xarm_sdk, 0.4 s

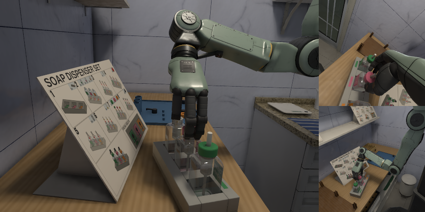R 413 272 144, 0 1 -100, -38 92 0, 42, tips 19 26 148, 31 87 150, 8 87 149, -14 48 80. Base. Camera 295 766 341, 36 -89 -28, -92 -39 4
arm.set_servo_cartesian([413.4, 272.3, 143.8, 179.8, 0.3, -157.6])
arm.set_gripper_position(306)
arm.move_thumb(19.5, 25.9, 148.4)
arm.move_index(31.0, 86.5, 149.6)
arm.move_middle(8.4, 86.5, 149.5)
arm.move_ring(-13.6, 48.4, 79.9)
base.move(0.0, 0.0, 0.0)

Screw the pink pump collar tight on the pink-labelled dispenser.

arm.set_servo_cartesian([413.1, 271.4, 144.2, 180.1, -0.1, -155.6])
arm.set_gripper_position(269)
arm.move_thumb(19.5, 27.3, 148.5)
arm.move_index(31.0, 81.4, 149.6)
arm.move_middle(8.4, 81.5, 149.5)
arm.move_ring(-13.6, 47.9, 79.4)
base.move(0.1, 0.0, 0.0)
